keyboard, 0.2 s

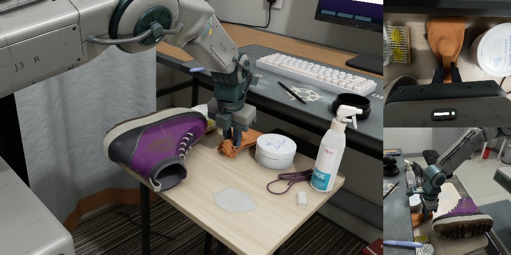R 129 456 769, 16 97 20, 79 0 -61, 16. Camera 1040, 2 48 88, 100 -5 0

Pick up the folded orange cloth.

> a2 r13 s4 x7
